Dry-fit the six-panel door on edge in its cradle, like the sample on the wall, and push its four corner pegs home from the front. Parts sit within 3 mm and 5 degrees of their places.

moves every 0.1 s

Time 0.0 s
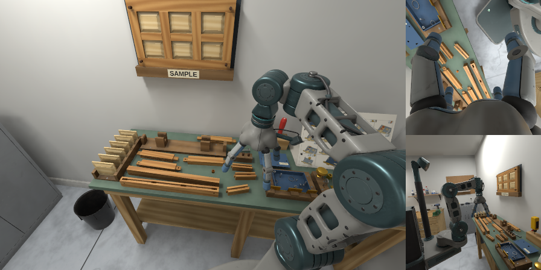C538 R542611356500600500403500474160t500407658i593500658m500593658r407500658e566555293 E485539

hold
E505508
E516525
E526541
E526540
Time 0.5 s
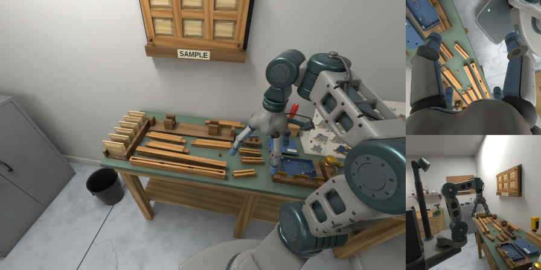C543 R548610354500600500402500479160t500407658i593500658m500593658r407500658e569553290 E488543

hold
hold
hold
hold
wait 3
B500500502
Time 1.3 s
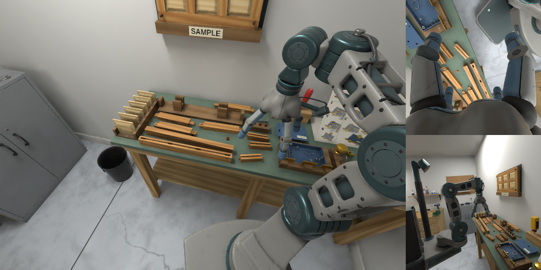C548 R555608352500600500401500485160t500407658i593500658m500593658r407500658e572552287 E491549

B500500507
B500500515
B501500524
R499500500 B501500532
B501500540
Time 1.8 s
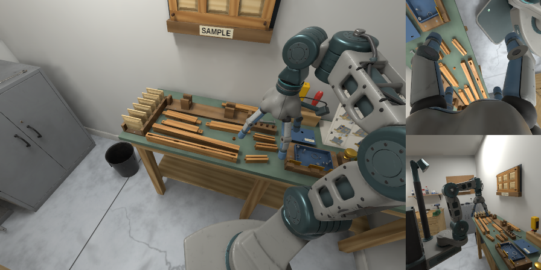C548 R555608352500600500401500485160t500407658i593500658m500593658r407500658e572552287 E491549

B501500547
B502500553
B502500559
B502500564
B502500569
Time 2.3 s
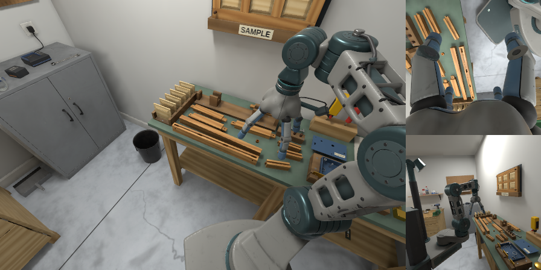C548 R555608352500600500401500485160t500407658i593500658m500593658r407500658e572552287 E491549

R499500500 B502500573
B502500577
B502500579
B502500580
B502500581
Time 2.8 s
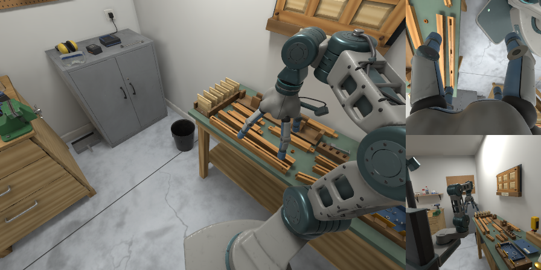C548 R555608352500600500401500485160t500407658i593500658m500593658r407500658e571552288 E491549

B502500581
B502500580
B502500578
B502500575
B502500571
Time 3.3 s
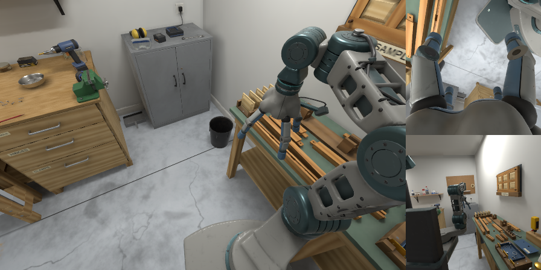C548 R555608352500600500401500485160t500407658i593500658m500593658r407500658e571552288 E491549

B502500567
B502500562
B502500556
B502500549
R501500500 B501500542
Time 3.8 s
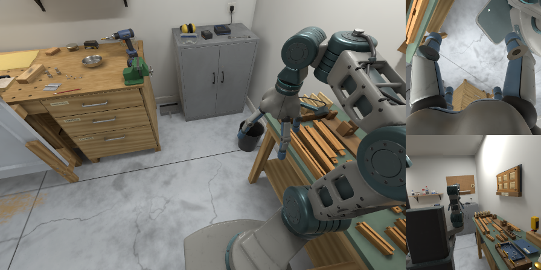C548 R555608352500600500401500485160t500407658i593500658m500593658r407500658e572552287 E491549

B501500534
B501500526
B501500519
B500500511
R501500500 B501500503
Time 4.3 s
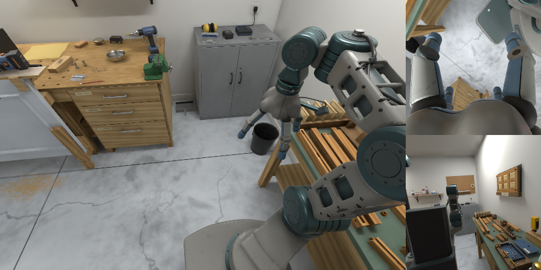C548 R555608352500600500401500485160t500407658i593500658m500593658r407500658e572552287 E491549

B508500495
B518500489
B527500484
B536499480
R500500500 B545499475
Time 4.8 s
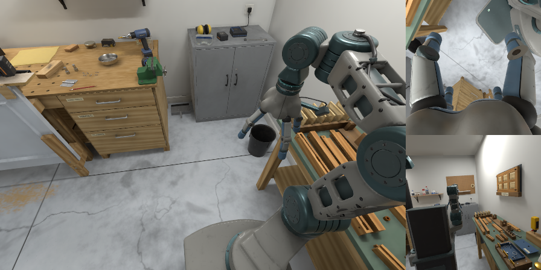C548 R555608352500600500401500485160t500407658i593500658m500593658r407500658e572552287 E491549

B552499472
B558498469
B563498465
B565498465
B566498464
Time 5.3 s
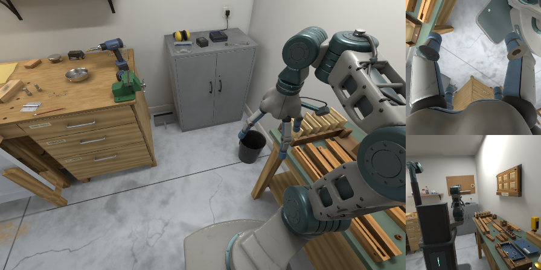C548 R555608352500600500401500485160t500407658i593500658m500593658r407500658e572552286 E491549

B566498463
R501500500 B564498465
B560498467
B555498470
B549499475
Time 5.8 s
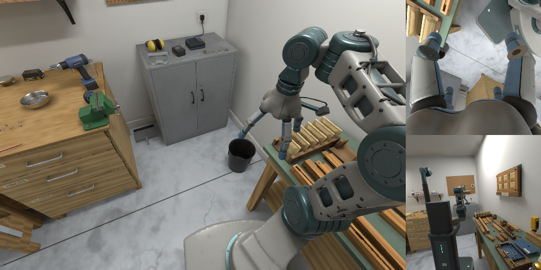C548 R555608352500600500401500485160t500407658i593500658m500593658r407500658e572552286 E491549

B541499479
B532499483
B522499488
B512500495
R499499499 B504500497
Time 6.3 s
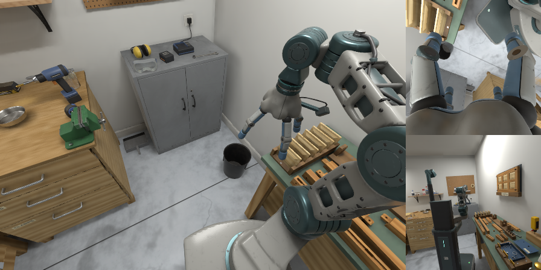C548 R555608352500600500401500485160t500407658i593500658m500593658r407500658e572552287 E491549

B499500493
B497500484
B497500475
R501500500 B497500467
B496500460
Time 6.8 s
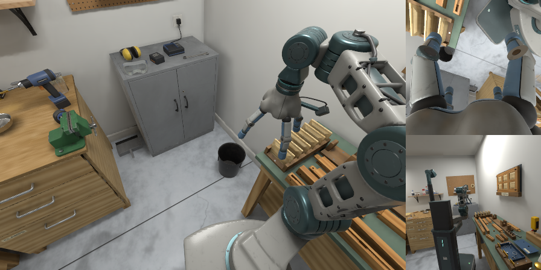C548 R555608352500600500401500485160t500407658i593500658m500593658r407500658e572552287 E491549

B495500453
B494500447
B494500441
B493500436
R501500500 B493500431
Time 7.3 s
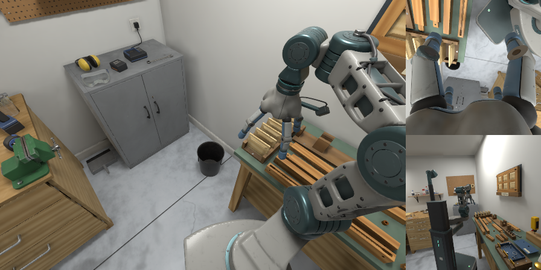C548 R555608352500600500401500485160t500407658i593500658m500593658r407500658e573552285 E491549

B492500426
B492500423
B492500420
B492500418
B491500417
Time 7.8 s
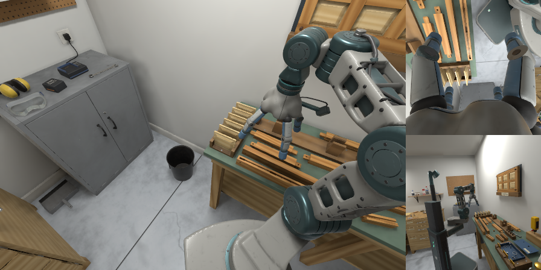C548 R556608352500600500401500485160t500407658i593500658m500593658r407500658e572552287 E491549

B491500418
B491500418
B492500419
B492500422
B492500426
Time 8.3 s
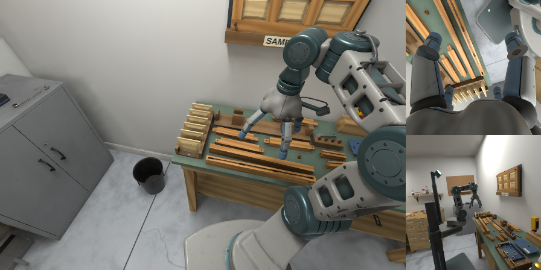C548 R556608352500600500401500485160t500407658i593500658m500593658r407500658e572552287 E491549

B492500430
B493500434
B494500440
B494500447
R499500500 B494500454
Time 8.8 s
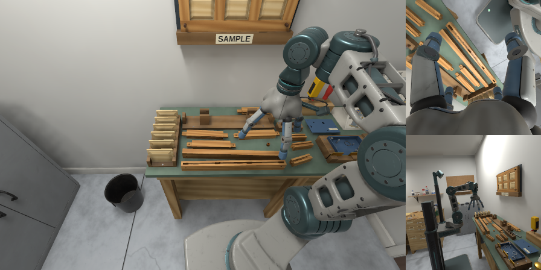C548 R556608352500600500401500485160t500407658i593500658m500593658r407500658e572552286 E491549

B495500461
B497500469
B498500477
B498500486
R499499500 B499500494
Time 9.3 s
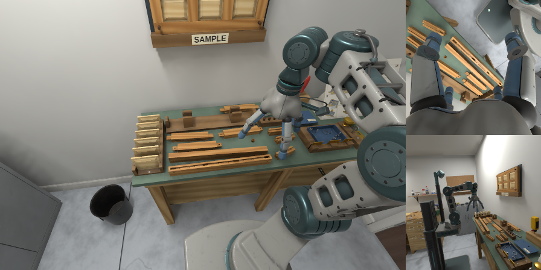C548 R555608352500600500401500485160t500407658i593500658m500593658r407500658e572552287 E491549

hold
hold
hold
B500500500
R497502501
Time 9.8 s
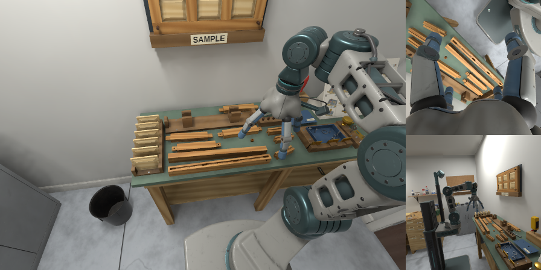C548 R555608352500600500401500485160t500407658i593500658m500593658r407500658e572552287 E491549

R488507504499497502500
R476515508498494504500e499500509
R466522511498490505500
R461529512499488504500
R461533512500487502500
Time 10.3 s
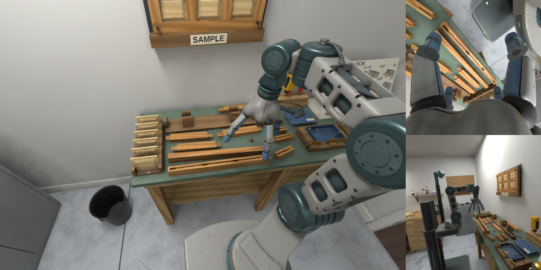C548 R544616356494600497404494474160t500407658i593500658m500593658r407500658e569552293 E491549

R467534510502487499500
R475532509503487497500
R484526507504489496500
R491518504504492496500
R497509501
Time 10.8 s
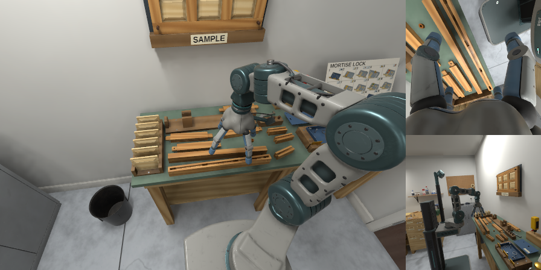C548 R530633360499600499412499453160t500407658i593500658m500593658r407500658e566552300 E491549

hold
hold
hold
R497507500500498500500t500511500i490500500m500490500r510500500
R494513500500496500500t500512500i488500500m500488500r512500500
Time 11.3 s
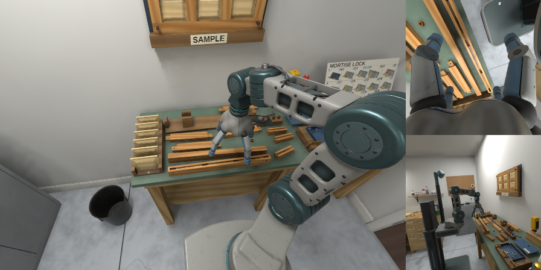C548 R529636361500600500413500450157t500413658i589500658m500589658r411500658e565552301 E491549

R492516500500494500500t500511500i489500500m500489500r511500500
R492515500500494500500t500510499i490500499m500490499r510500499
R492515499500493500500t500511500i489500500m500489500r511500500
R491515499500492500500t500511500i489500500m500489500r511500500
R491515499501491500500t500512500i489500500m500489500r511500500
